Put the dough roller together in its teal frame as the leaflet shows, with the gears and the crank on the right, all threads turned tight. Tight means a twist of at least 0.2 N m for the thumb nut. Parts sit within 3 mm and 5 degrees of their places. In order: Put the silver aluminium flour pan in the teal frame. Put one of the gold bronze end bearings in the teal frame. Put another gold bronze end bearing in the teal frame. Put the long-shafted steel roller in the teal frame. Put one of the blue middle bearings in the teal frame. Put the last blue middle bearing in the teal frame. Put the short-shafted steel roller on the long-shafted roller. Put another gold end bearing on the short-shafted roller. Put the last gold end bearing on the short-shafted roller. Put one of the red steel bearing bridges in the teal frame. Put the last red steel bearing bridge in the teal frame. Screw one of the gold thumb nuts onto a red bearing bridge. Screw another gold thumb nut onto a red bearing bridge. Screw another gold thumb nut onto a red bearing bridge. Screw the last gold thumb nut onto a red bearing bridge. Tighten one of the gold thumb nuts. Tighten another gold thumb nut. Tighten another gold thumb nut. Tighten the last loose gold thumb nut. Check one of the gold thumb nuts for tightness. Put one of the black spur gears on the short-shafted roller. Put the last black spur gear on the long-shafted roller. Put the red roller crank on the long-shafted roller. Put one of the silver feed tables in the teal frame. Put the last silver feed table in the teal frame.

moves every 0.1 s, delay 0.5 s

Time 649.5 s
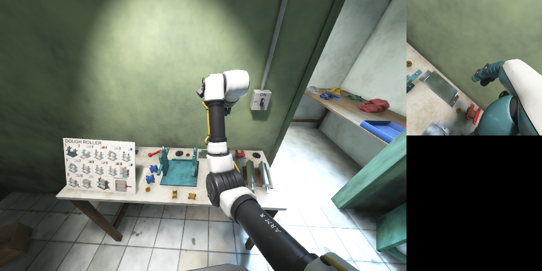C537 R520580381502600503489498599090t515494624i524596626m506600625r490540566l479539561e517593307 E493537

R548509486506508498500t500503500i500498500m501495500
R549507487502507501500t500499500i500499500m500499500
R550506487499506503500t500509499i499495499m500495499r500500499l500500499
R550505488495505505500t500501500i500499500m500499500r500500501l501500500
R549504490492504507500t500510499i500494500m500494499r500500499l500500499
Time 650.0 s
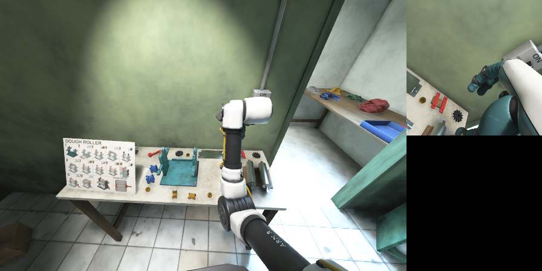C537 R544587374514596523502476597052t515513624i524578625m506581625r490540566l479539560e528611298 E493537

R550502491489503508500t500498500i500502500m500501500r500500501l500500501
R549502492488503508500i500502500
R549504493487502508500
R545505494488502508500
R528502496493501506500l500500499
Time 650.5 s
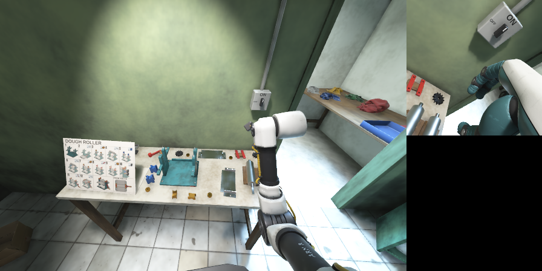C537 R570592368515596524514474596040t515519624i523575625m506575625r490540566l479539559e561618292 E493537

hold
R498498500
hold
hold
hold
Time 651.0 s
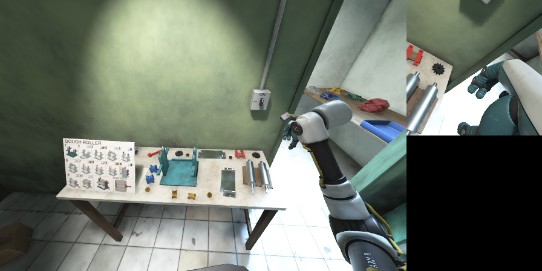C537 R595595364502600502521498598043t515518624i524576625m506576625r490540566l478539560e601601281 E493537

R500498499
R499497499
hold
hold
hold
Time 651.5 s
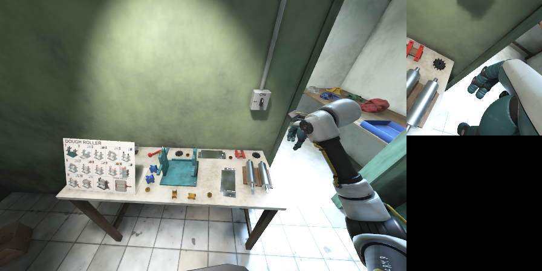C537 R598595363500600500521500598044t515518624i524576625m506576625r490540566l478539559e605598278 E493537

hold
hold
B502501504
B504502511
B507502519
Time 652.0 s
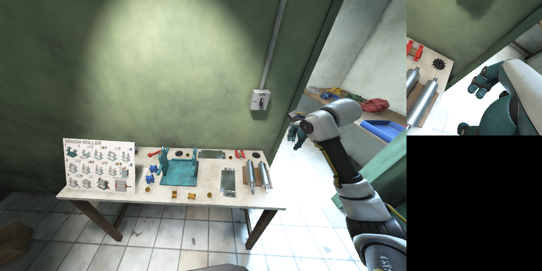C537 R598595363500600500521500598044t515518624i524576625m506576625r490540566l478539559e605598278 E493537

B511503528
B514505535
B516507542
B519508549
B522508555
B524509561
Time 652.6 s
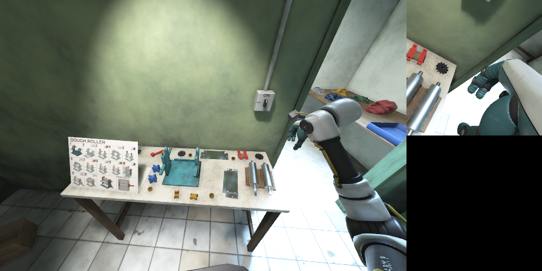C537 R598595364500600501521499598044t515518624i524576625m506576625r490540566l478539559e605598279 E493537

B525510567
B527511572
B529512575
B530513578
B531513581
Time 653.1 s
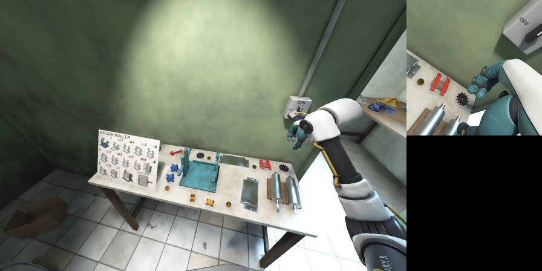C537 R597595364500600500521500598044t515518624i524576625m506576625r490540566l478539559e604598279 E493537

B531513582
B532514584
B532514584
B531513582
B531513581
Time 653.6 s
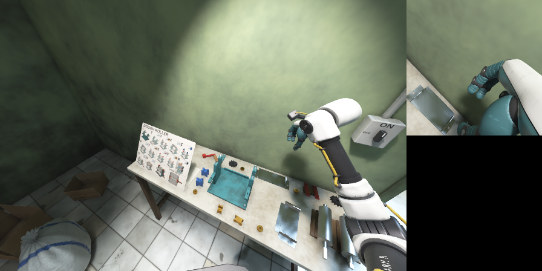C537 R597595363500600500521500598044t515518624i524576625m506576625r490540566l478539559e604598279 E493537

B530513579
B528512575
B527511572
B525510566
B524510561
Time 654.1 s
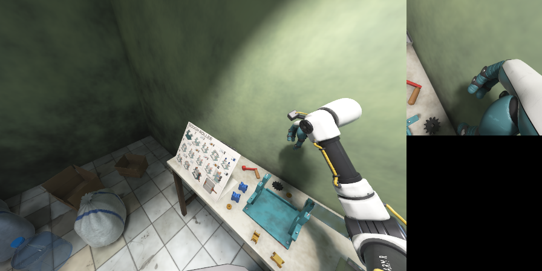C537 R597595363500600500521500598044t515518624i524576625m506576625r490540566l478539559e604598278 E493537

B521509555
B519507550
B516506543
B514505536
B511504527
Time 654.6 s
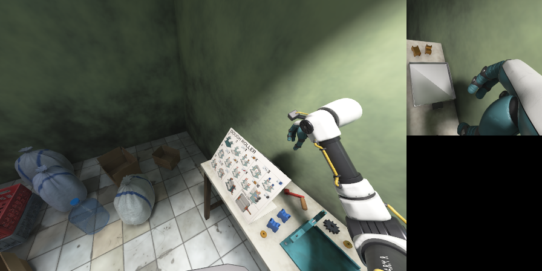C537 R598595363500600500521500598044t515518624i524576625m506576625r490540566l478539559e605598278 E493537

B508503520
B504501512
hold
hold
hold
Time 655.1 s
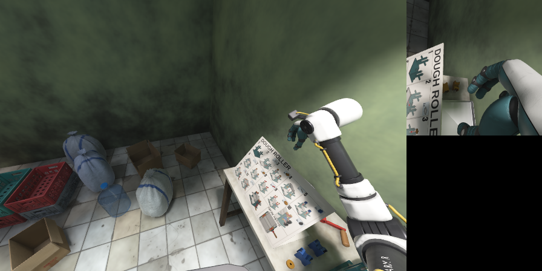C537 R598595363500600500521500598044t515518624i524576625m506576625r490540566l478539559e605597278 E493537

hold
hold
hold
hold
hold
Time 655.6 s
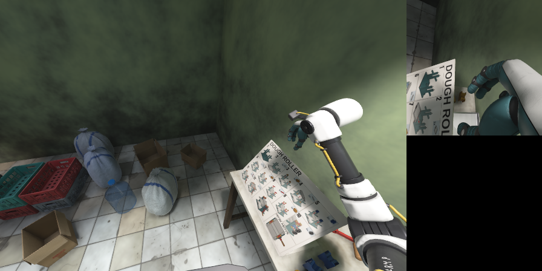C537 R598595363500600500521500598044t515518624i524576625m506576625r490540566l478539559e605597278 E493537

hold
E496502
E476509
E446521
E418531
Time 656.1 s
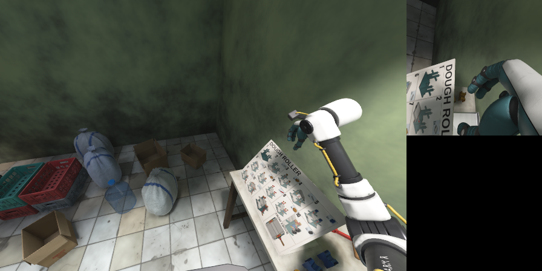C537 R598595363500600500521500598044t515518624i524576625m506576625r490540566l478539559e605598278 E493537

E407536
E419531
E448520
hold
hold
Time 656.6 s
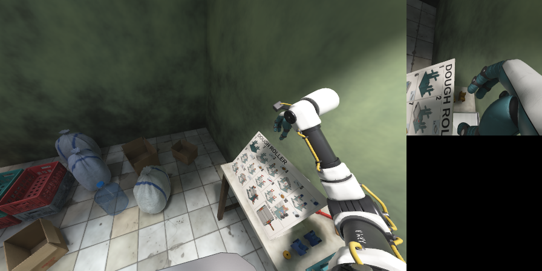C540 R580594375500600500508500600044t515518624i524576625m506576625r490540566l478539559e598597292 E485540

hold
hold
hold
hold
R512508511496495497500
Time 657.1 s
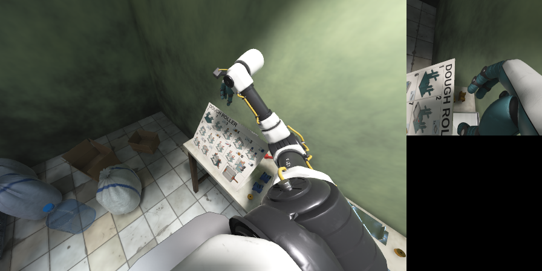C547 R527591394500600500475500597044t515518624i524576625m506576625r490540566l478539559e571594321 E466547

R526519523492491494500
R536525525492487493500
R539527519494486493500
R541527512496485494500
R540529506498485496500
R540530503500486497500
R539532501501487498500
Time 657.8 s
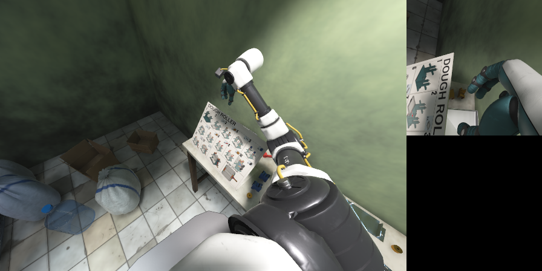C548 R532595399504600495469506595044t515518624i524576625m506576625r490540566l478539559e571593323 E466547

R537534499501488499500
R535537497502489501500
R532539495503491503500
R530541493503493504500
R526542491503496505500
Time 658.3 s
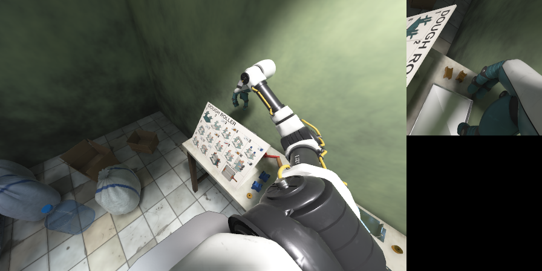C548 R553611405515598490446517583044t515518624i524576625m506576625r490540566l478539559e582586319 E466547

R523545490504498506500
R519546489504500508500
R515547487504502509500
R510543487505504509500
R505537488504505508500
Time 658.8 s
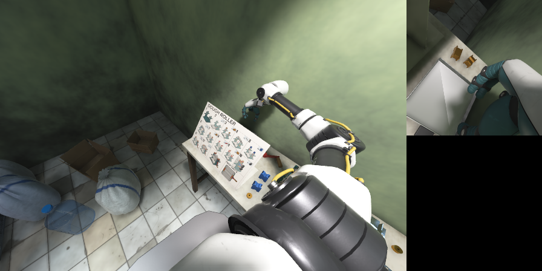C548 R570631405514599496432513572044t515518624i524576625m506576625r490540566l478539559e594577311 E466547

R502521492503504505500
R499506496
hold
hold
hold
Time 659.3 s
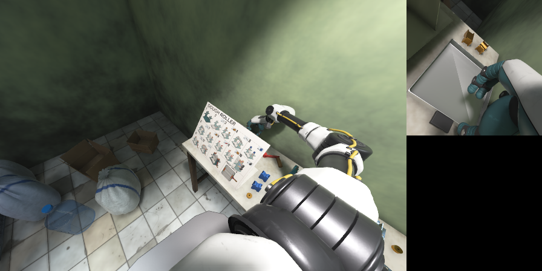C548 R579655400500600503432498573044t515518624i524576625m506576625r490540566l478539559e597581306 E466547

R499498499
R499500499
R500508498500500501500
R501516496
R500519497
R499518498500499500500
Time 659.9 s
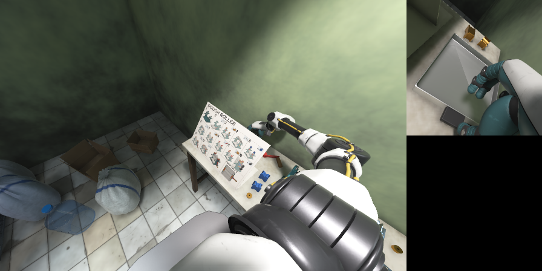C548 R580661398496600506435493575044t515518624i524576625m506576625r490540566l478539559e597584305 E466547

R499517498
R498515498
R498508499
R499502499
hold
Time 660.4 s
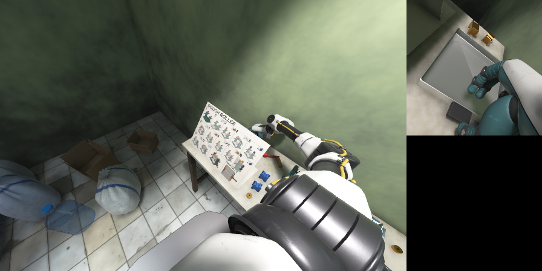C548 R581667398495600505435492575044t515518624i524576625m506576625r490540566l478539559e593589305 E466547

hold
hold
hold
hold
R498496497
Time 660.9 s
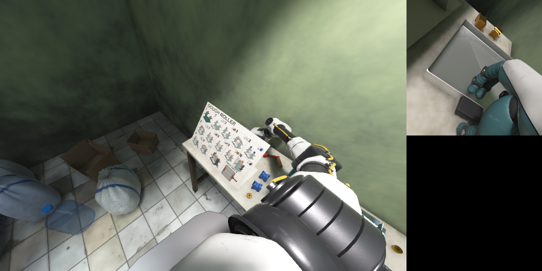C548 R580674398494600505434492575044t515518624i524576625m506576625r490540566l478539559e588595306 E466547

hold
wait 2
Rt500505500i500495500m500496500
hold
Rm500496500
Rt500503500i500495500m500496500
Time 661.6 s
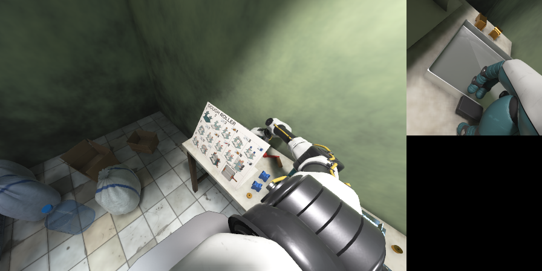C548 R580674397495600505434492575044t515518624i524576625m506576625r490540566l478539559e589595306 E466547

Rt500503500m500496500
Ri500496500m500496500
Rt500503500i500498500m500496500
Rt500503500i500501500m500496500
Rt500503500m500496500
Rt500503500m500501500
